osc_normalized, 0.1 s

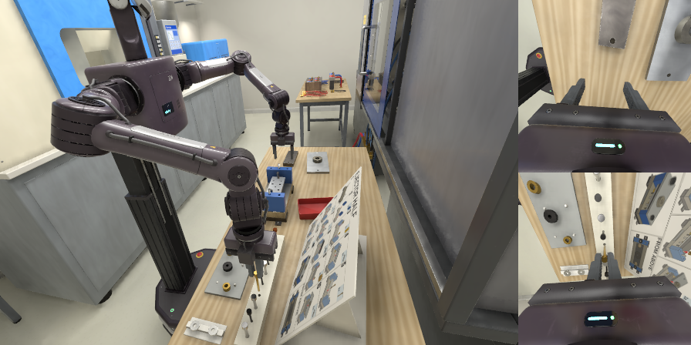R 511 -446 123, 0 0 -100, 100 -9 0, 10. L 509 261 90, 0 0 -100, 100 -6 0, 72. Base. Camera 644 -829 624, -21 85 -49, 98 18 -10

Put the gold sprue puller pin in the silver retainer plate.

[-0.004, 0.073, 0.091, 0.000, 0.000, 0.000, 1.00, -0.002, -0.002, 0.002, 0.000, 0.000, 0.000, -0.31, 0.000, 0.000, 0.000]
